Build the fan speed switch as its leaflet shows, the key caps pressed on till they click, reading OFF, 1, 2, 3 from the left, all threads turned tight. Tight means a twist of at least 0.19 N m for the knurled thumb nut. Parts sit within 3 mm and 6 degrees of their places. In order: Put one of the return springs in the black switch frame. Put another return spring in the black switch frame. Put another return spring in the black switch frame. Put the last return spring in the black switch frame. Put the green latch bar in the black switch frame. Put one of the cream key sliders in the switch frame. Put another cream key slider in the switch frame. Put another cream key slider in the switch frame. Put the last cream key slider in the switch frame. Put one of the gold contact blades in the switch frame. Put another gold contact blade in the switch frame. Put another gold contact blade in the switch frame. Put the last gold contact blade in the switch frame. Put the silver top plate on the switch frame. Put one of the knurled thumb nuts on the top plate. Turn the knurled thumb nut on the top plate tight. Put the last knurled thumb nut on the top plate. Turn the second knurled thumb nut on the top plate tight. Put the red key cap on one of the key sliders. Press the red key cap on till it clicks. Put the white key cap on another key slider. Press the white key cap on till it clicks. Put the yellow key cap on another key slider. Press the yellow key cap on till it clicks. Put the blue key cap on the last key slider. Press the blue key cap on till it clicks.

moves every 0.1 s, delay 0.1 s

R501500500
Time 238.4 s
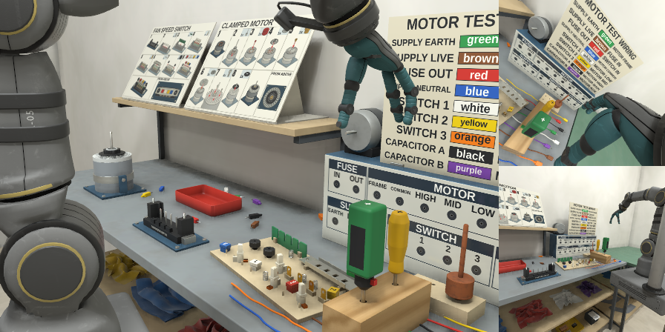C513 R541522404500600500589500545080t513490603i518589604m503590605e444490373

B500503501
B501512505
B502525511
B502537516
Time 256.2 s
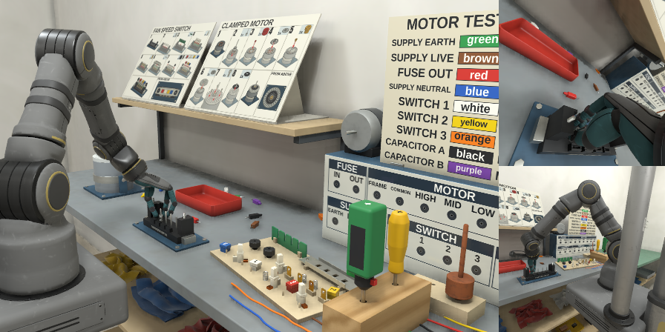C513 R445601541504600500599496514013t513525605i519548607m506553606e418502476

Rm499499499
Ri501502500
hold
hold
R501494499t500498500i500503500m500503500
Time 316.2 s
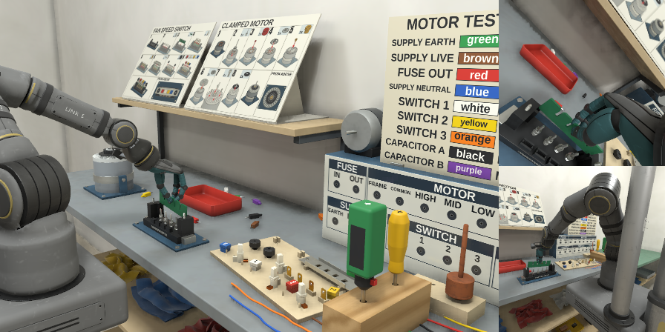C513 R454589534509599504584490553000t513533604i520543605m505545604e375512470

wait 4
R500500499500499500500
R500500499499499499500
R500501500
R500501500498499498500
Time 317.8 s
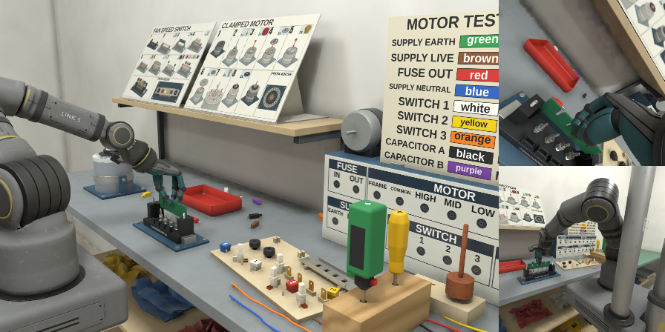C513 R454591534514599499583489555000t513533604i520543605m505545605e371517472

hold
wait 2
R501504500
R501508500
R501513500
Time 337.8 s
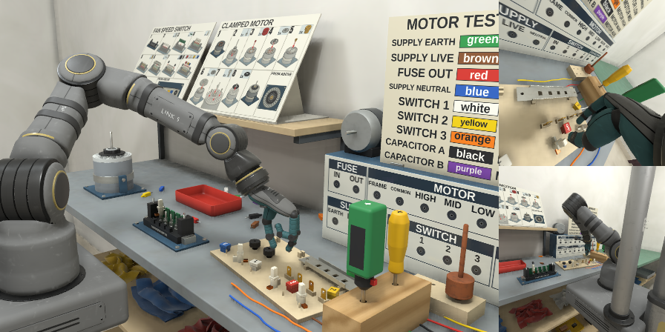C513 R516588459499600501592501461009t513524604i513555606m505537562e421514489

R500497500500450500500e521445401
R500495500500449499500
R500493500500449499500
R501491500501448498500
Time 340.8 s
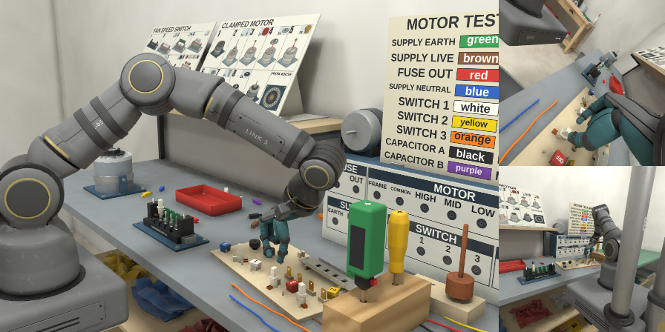C513 R513593457500600499442500581009t513524604i513555606m505537562e461514453

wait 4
R500496500500503500500
R500493500500508500500
R500491500500519500500
R500491500500530500500
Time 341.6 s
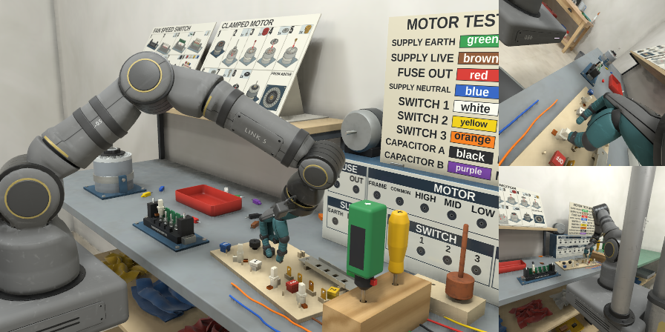C513 R513592458500600499444501583009t513524604i513555606m505537562e460513453

R500492500500540500500
R500494500500547500500
R500496500501550500500
R500498500501552500500e468476499
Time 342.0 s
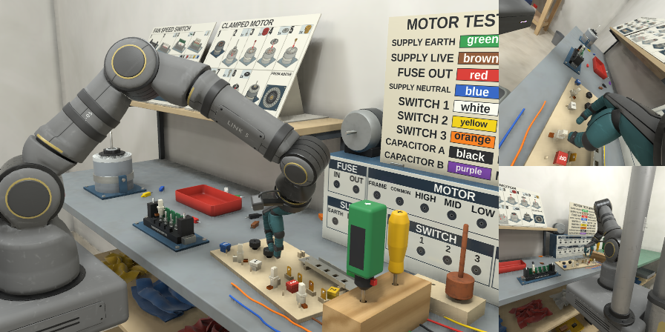C513 R513590458500600499479501598009t513524604i513555606m505537562e454507451

R500500500501552500500
R500502500501552500500
R500504500500549500500
R500506500500545500500
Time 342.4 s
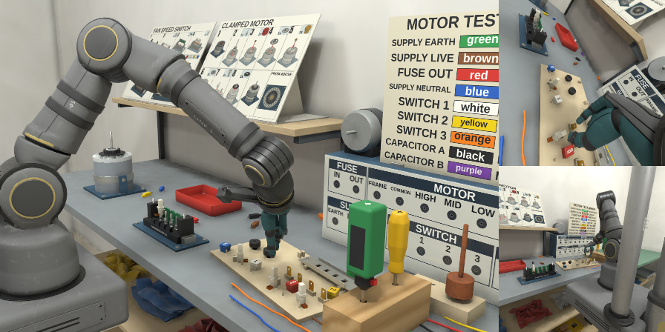C513 R513589458500600500535500594009t513524604i513555606m505537562e444500451

R499508500500534500500
R500509500500523500500
R500507500500513500500
hold
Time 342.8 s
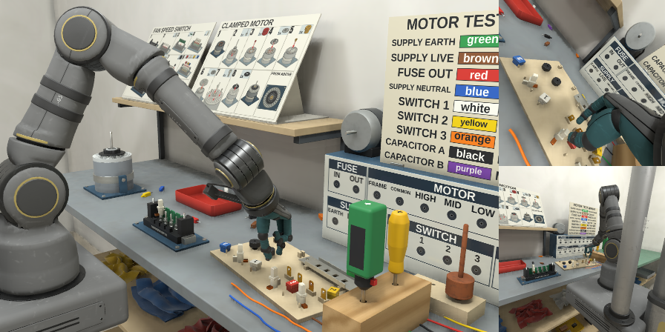C513 R513592458500600501570500571009t513524604i513555606m505537562e437496450

hold
hold
hold
hold
hold
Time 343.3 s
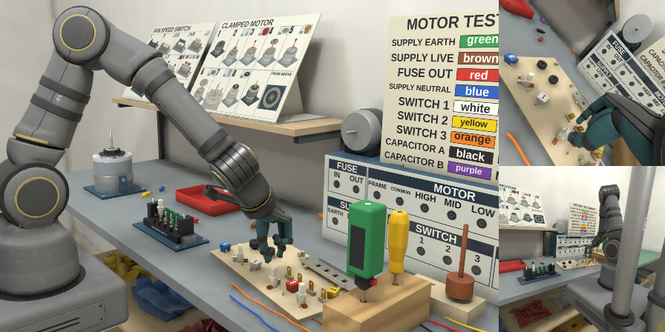C513 R513593458500600500574500567009t513524604i513555606m505537562e437496450

R500506500
R500513500499501500500
R500518500
R500519500
R500514500
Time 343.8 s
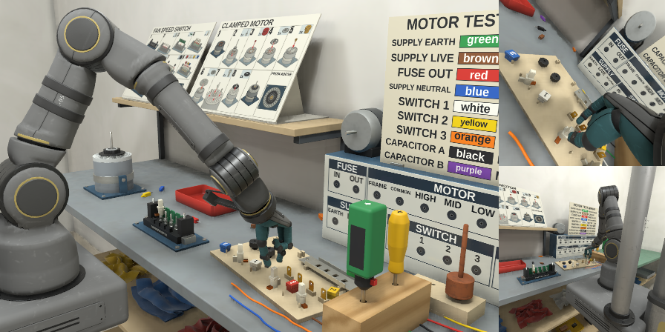C513 R513596458500600500575500567009t513524604i513555606m505537562e439497451

hold
hold
hold
R501501500
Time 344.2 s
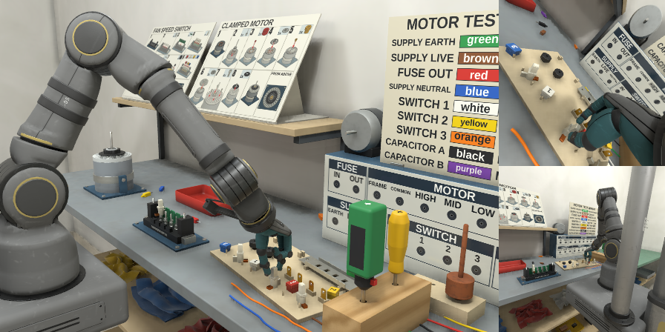C513 R513599458500600500575501566009t513524604i513555606m505537562e441498452

hold
hold
Rt500503500i500496500
Rt500505500i500494500
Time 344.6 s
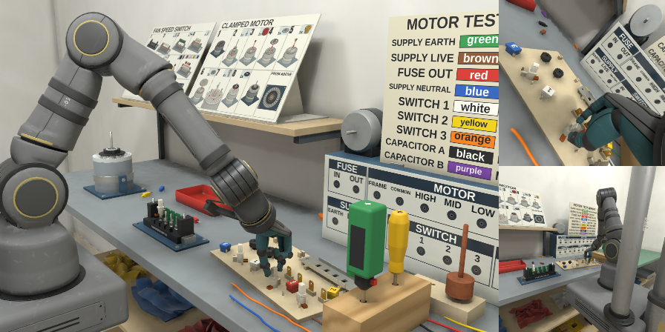C513 R513600458500600500575500566009t513524604i513554606m505537562e441498452

Rt500505500i500494500
Rt500505500i501493500
Rt500505500i501493500
Rt500502499i501495498
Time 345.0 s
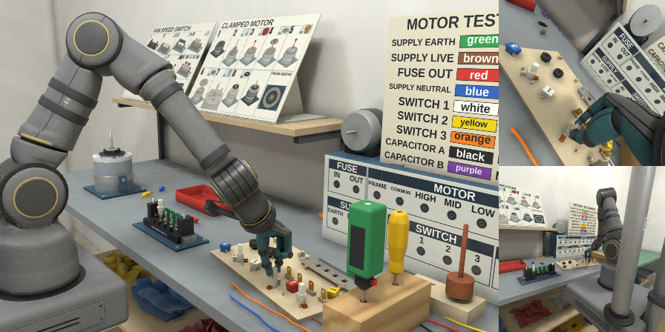C513 R513600458500600500575500566001t513529605i513549607m505537562e441498452

R500500500t500507497i501492496m500500498
Rt501511496i501491496m500500497
R500499500
R500493500t502512496i502490496m500500497
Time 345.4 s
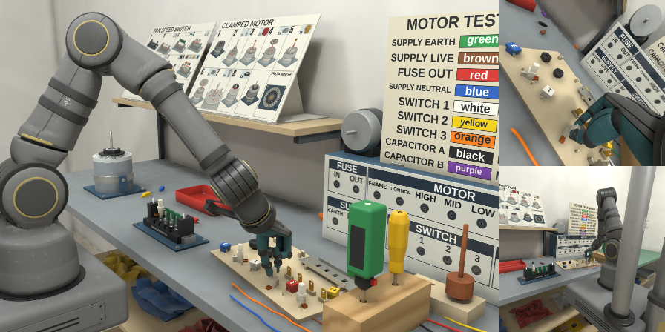C513 R513600458500600500575500566000t512529604i513547606m506537560e441498452

R499485502t502512497
R493473509
R485462519t501511497i501489496m500500497
R475459531501501499500
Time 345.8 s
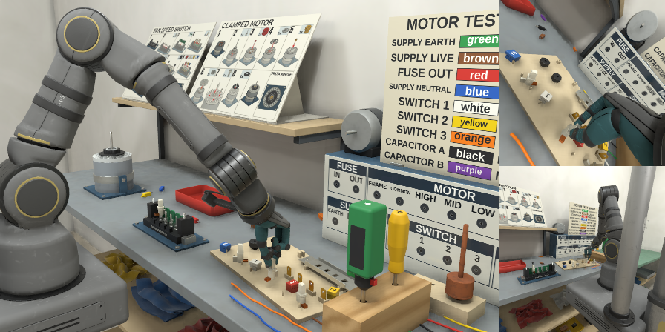C513 R512594459500600500575500566000t513530605i514547606m506537558e438496451

R466461541501502499500
R459467549501502500500i502488496m500500498
R456473553500502500500
R455478556501503500500
